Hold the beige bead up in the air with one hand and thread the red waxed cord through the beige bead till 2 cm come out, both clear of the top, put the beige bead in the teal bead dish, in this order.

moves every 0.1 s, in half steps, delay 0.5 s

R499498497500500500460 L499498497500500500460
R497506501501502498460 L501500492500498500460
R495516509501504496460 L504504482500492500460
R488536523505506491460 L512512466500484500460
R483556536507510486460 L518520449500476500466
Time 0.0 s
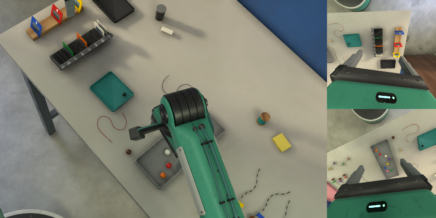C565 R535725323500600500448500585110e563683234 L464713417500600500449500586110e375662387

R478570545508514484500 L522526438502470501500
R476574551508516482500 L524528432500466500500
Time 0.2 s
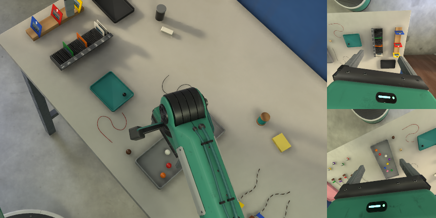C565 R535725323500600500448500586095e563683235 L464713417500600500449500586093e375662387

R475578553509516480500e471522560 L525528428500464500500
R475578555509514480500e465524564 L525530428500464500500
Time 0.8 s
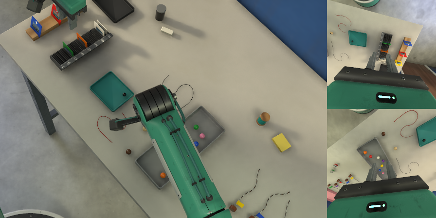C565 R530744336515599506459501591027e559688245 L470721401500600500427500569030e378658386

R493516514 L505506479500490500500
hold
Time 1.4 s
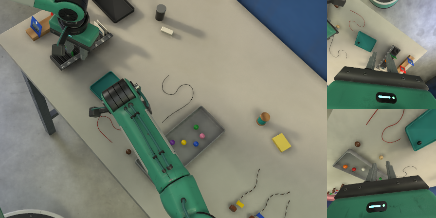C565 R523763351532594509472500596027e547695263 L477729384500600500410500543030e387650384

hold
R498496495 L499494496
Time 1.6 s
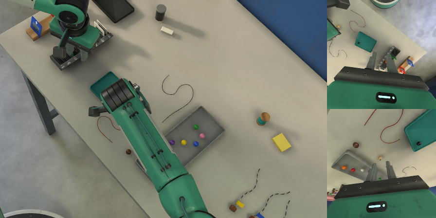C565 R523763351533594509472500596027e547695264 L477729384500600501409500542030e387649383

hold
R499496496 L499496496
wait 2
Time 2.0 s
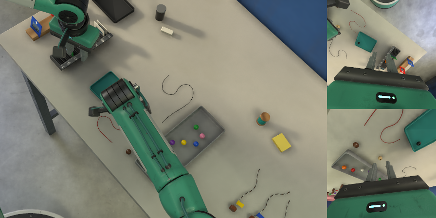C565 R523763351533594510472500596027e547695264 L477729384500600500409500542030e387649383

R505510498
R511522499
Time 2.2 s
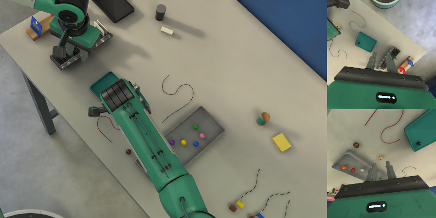C565 R523763351532594510471500596027e547695264 L477728384500600500409500543030e387649383

R513534500501502498500
R511540498
R507538498
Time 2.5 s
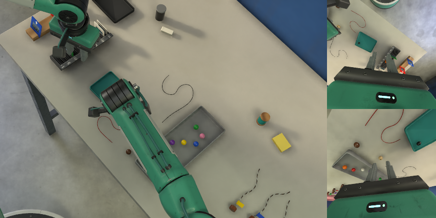C565 R523763351533594510472500596027e547695263 L477728384500600500409500543030e387649383

R503526497
R499516497e497504503
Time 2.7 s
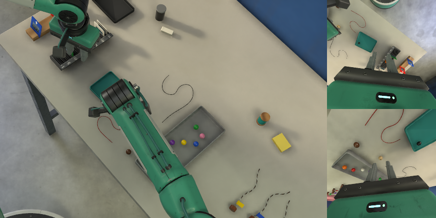C565 R523763351533594510472500596027e547696263 L477728384500600500409500543030e387649383

R499508497e497500503
hold
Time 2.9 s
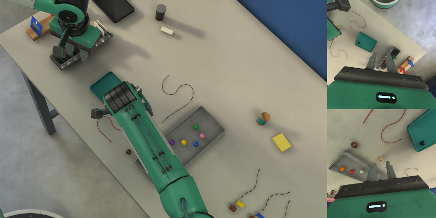C565 R525767351533594509472500596027e547698264 L477728384500600500409500543030e387649383

hold
R499502497499500502494
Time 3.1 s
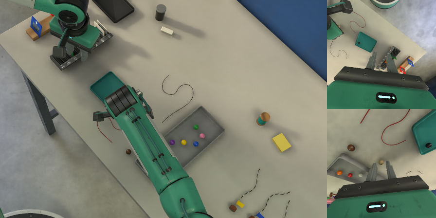C565 R526772352533594509472500596027e547701264 L477728384500600500409500543030e387649383

hold
R499502496500500500494
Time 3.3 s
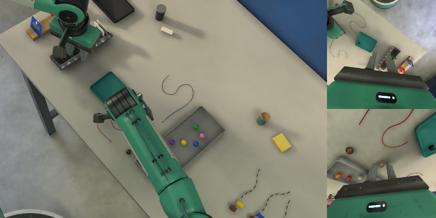C565 R526774351533594509472500596027e547701264 L477728384500600500409500543030e387649383

hold
R499502496498500499494
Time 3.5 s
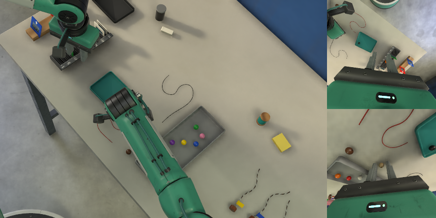C565 R526774351533594510472500596027e547701264 L477728383500600500409500543030e387649383

hold
R501502496500500500495
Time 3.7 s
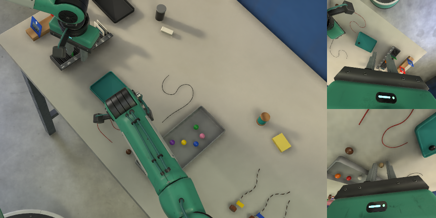C565 R526774352533594510472500596022e547701264 L477728383500600500409500543030e387649383

R501502496500500500504
hold
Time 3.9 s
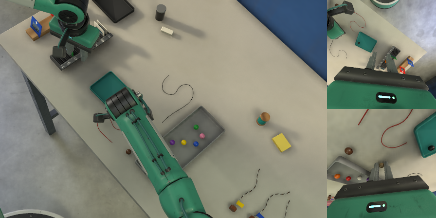C565 R526774352533594510472500596016e547701264 L477728384500600500409500542030e387649383

hold
hold
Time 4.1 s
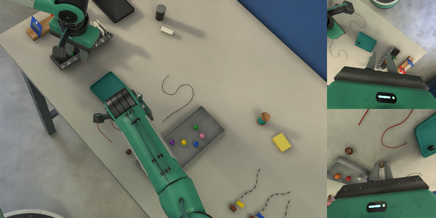C565 R526774352533594510472500596015e547701264 L477728384500600500409500543030e387649383

hold
R500490494499502502500
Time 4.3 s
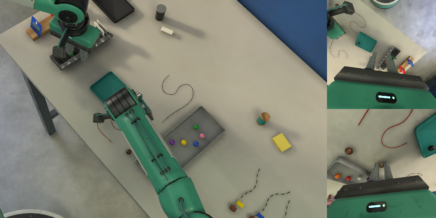C565 R526774352533594510472500596015e547701264 L477728383500600500410500543030e387649383

R500478494500502506500
R500464494502504513500
R496458492504508520500
R494460492505510529500
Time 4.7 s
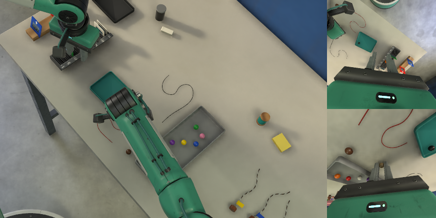C565 R526774352533594510472500596015e547701264 L477728384500600500409500543030e387649383

R497462490505510534500 L499500496500500500486
R500466487505512535500 L501504492500496500500
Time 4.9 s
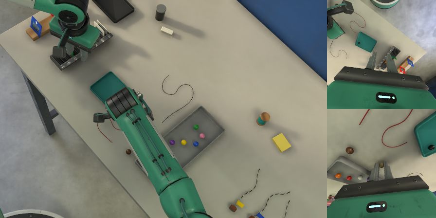C565 R526773351532594509473500596015e547701264 L477728384500600500409500543030e387649383

R502468482505512535500 L503510484500490500500
R503470478505512534500e528518461 L509522474500480500500
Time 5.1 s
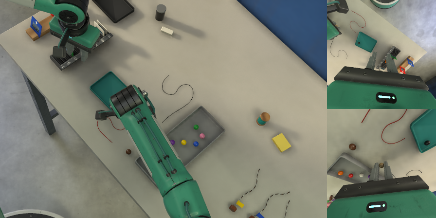C565 R526769351526596510475497597015e549700262 L477728384500600500410500543030e387649383

R507472475505512534500e527518459 L512532464500474500500e535486497
R507472473505512535500e525524458 L514540458501470498500e542488495
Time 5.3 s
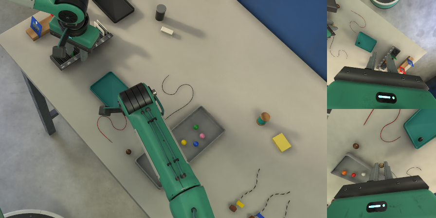C565 R525765350519598510478494597015e551701259 L477728384500600500409500543030e387649383

R507472473505510535500e523530457 L516542455500466500500e549484494
R507468475505510534500 L516540455500464500500e553488499
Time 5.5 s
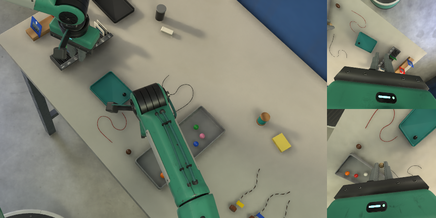C565 R526761349503599511485489598015e554702255 L478729383500600500409500540016e387649383

R507472475505512534500 L516542455501464498500e550508509
R506470477505512535500 L516544455501466498500e548514515
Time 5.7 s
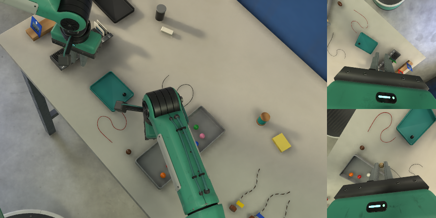C565 R526757347491599514491485599015e557704251 L479732380500600500405500532016e390647383

R507468475505512535500 L516544455500466500500e548522519
R509468475505512535500 L518542455500466500500e549532523
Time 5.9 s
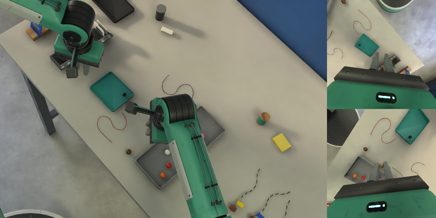C565 R527755344478596516498483599015e560707245 L481737375500600500402500521016e394646382

R509470475505512535500 L517542457501466498500e547540525
R509468475505510534500 L514544458501466498500e550534521
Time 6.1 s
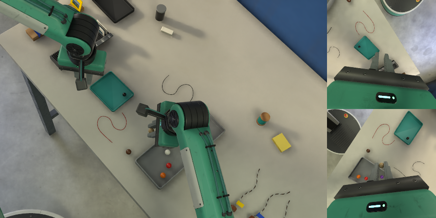C565 R528752341467592519504481598015e563709241 L483742370500600500400500507016e399644382

R509468475505510534500 L514546460500466500500e554530516
R510468476505512534500 L513544462500468500500e553530512
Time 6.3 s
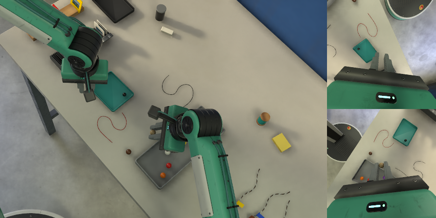C565 R529748339455587522511481598015e565713236 L485747365500600500400500494016e404645383

R510470478504510531500 L512540466501472498500e549522504
R506476483505506523500 L509528475501478498500
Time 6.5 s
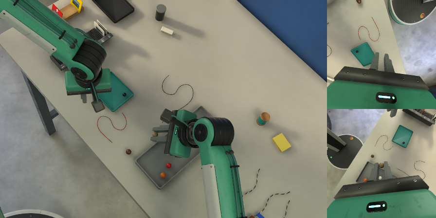C565 R530745337445580526518481597015e566716231 L487752361500600500402500481016e409648386

R502484488504504514500 L503516484500486500500
L501506492500494500500
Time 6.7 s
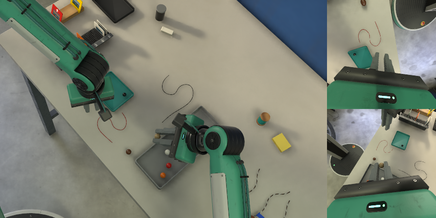C565 R531742335439574529523482596015e567720227 L488756358500600500404500472016e414652388

R499496497499502502500
hold
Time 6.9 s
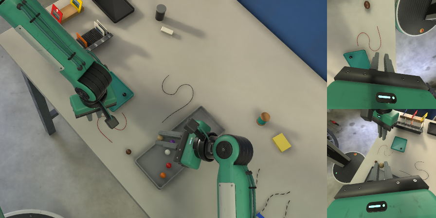C565 R532738332430563534531484594015e568723223 L490762353499600500409500458016e420655389

R499500497500500500500
L499500497
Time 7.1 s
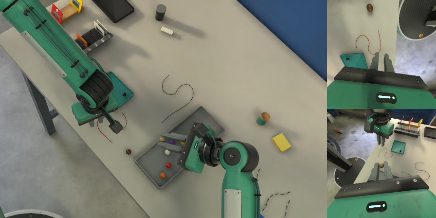C565 R533736330426557536534485593015e568726220 L491765351500600500413500451016e425656389

R499498497 L501508498
L504518499
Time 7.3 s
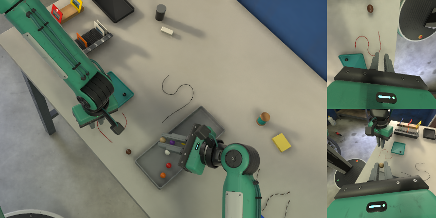C565 R533736330425556537535486593015e568727219 L491766350500600500414500450016e426656388

L506528500500502500500
L509534499
